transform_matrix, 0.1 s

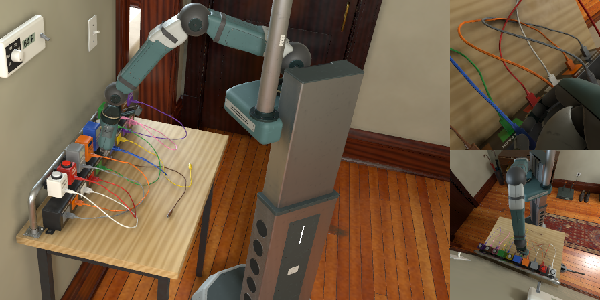R 355 525 126, 59 -14 -80, -64 52 -56, 0, tips 18 35 106, 19 56 108, 7 45 63. Base. Camera -1180 1057 1216, 69 -46 -55, -49 -86 11
matrix: -0.495 -0.640 0.588 0.355 -0.840 0.525 -0.137 0.525 -0.221 -0.562 -0.797 0.126; gripper: 0.000; thumb: 0.018 0.035 0.106; index: 0.019 0.056 0.108; middle: 0.007 0.045 0.063
base: 0.000 0.000 0.000

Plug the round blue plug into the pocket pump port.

matrix: -0.495 -0.639 0.589 0.359 -0.840 0.525 -0.137 0.530 -0.221 -0.563 -0.796 0.126; thumb: 0.018 0.040 0.105; index: 0.020 0.051 0.105
